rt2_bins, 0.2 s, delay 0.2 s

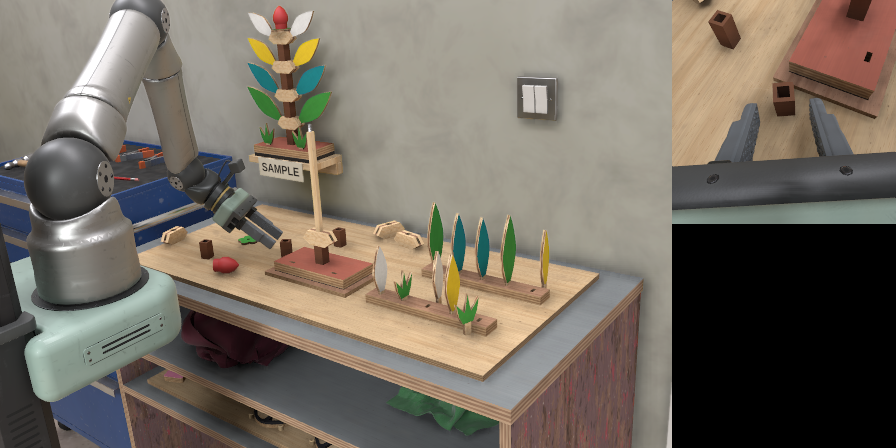R 534 138 55, 37 -67 -64, -88 -48 0, 44. Base. Camera -467 -944 593, 70 63 -33, 65 -76 -8

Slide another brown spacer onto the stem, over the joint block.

0 132 122 122 128 128 128 154 128 128 128
